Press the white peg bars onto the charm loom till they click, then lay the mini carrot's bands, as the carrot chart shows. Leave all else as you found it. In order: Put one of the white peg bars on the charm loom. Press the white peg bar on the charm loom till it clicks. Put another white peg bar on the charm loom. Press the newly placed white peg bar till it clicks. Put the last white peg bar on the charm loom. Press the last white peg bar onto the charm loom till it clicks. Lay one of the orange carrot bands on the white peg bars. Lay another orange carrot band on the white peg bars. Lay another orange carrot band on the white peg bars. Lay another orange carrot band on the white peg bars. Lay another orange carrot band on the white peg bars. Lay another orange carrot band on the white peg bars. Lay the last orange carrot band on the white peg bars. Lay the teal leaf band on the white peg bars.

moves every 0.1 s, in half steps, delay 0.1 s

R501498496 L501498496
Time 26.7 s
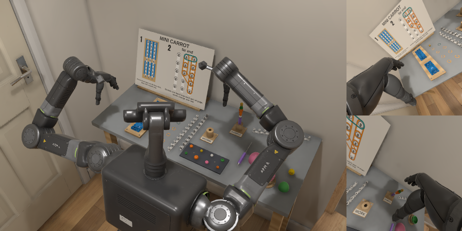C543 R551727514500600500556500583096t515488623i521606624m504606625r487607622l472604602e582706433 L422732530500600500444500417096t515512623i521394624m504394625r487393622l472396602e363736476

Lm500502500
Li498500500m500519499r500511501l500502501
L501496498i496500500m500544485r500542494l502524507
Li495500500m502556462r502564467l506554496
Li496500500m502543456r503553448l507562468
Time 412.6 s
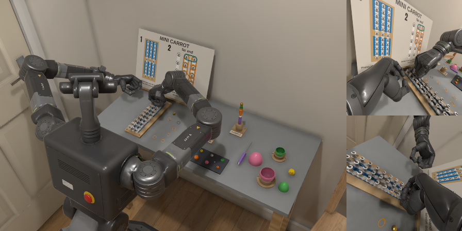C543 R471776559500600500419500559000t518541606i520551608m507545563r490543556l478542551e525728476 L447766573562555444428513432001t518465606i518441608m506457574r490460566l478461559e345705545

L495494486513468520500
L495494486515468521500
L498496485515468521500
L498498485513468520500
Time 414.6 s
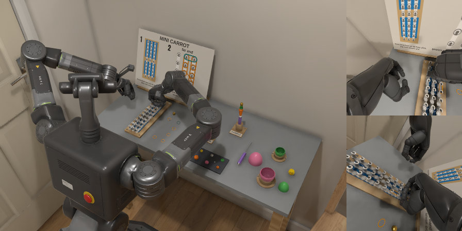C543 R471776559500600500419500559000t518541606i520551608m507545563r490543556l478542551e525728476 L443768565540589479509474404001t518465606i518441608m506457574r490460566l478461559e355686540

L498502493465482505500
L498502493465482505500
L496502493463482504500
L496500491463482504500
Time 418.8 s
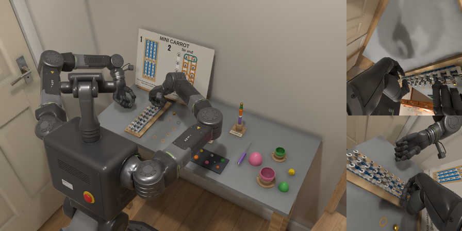C543 R472777558500600501418499558000t518541606i520551608m507545563r490543556l478542551e526728475 L443770556565528429551415513001t518465606i518441608m506457574r490460566l478461559e363705551

R511500484504500507500
R511502482507500512500
R511502484510502515500
R510502486515502521500
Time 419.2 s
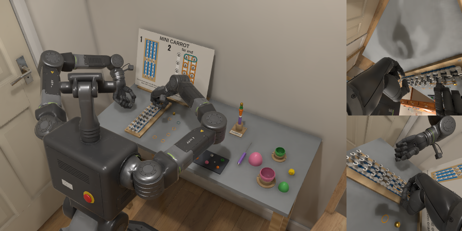C543 R474777556493600505419492557000t518541606i520551608m507545563r490543556l478542551e529730472 L443770556565528429551415513001t518465606i518441608m506457574r490460566l478461559e363705551

R510502488518504524500
R510502488516504523500
R507500490513504520500
R505500491
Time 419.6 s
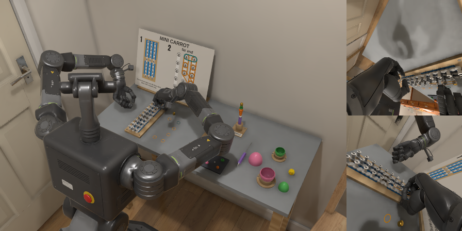C543 R475777556479596516423473557000t518542606i520551608m507545563r490543556l478542551e535738465 L443770556565528429551415513001t518465606i518441608m506457574r490460566l478461559e363705551

hold
R500500494500500500500
hold
hold
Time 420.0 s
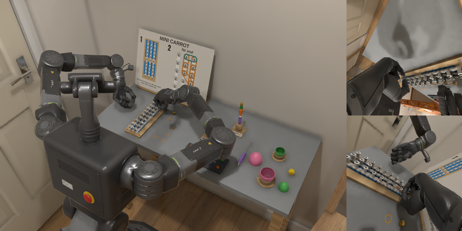C543 R475777556475595519424469557000t518542606i520551608m507545563r490543556l478542551e536741463 L443770556565528429551415513001t518465606i518441608m506457574r490460566l478461559e363705551

hold
hold
hold
hold
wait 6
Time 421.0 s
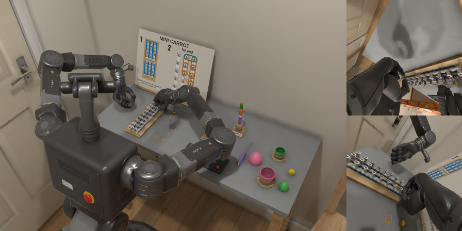C543 R475777556475595519424469557000t518542606i520551608m507545563r490543556l478542551e536741463 L443770556565528429551415513001t518465606i518441608m506457574r490460566l478461559e363705551

hold
hold
hold
hold
hold
